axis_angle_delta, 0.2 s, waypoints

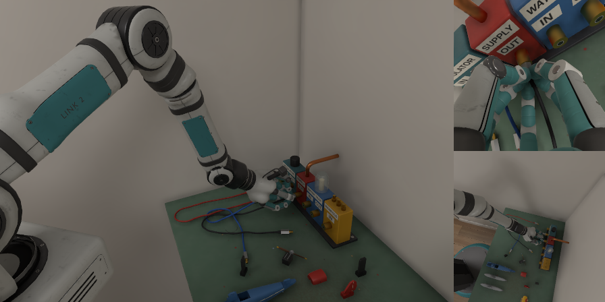R 677 -288 56, 49 -61 -62, -38 48 -79, 6, tips 0 -9 141, 10 -4 145, 9 9 145, -8 8 145, -9 -3 145. Base. Camera -115 -428 662, 81 33 -48, 32 -94 -9

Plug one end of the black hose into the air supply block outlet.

position: -0.1 0.3 0.0; rotation: -0.70 -0.71 -0.11 0.6; gripper: 0.4; thumb: 0.0 0.8 -0.6; index: -2.5 0.8 -1.9; middle: -1.8 -2.0 -1.8; ring: 1.7 -2.0 -1.9; little: 2.6 0.9 -2.1
base: 0.0 0.0 0.0
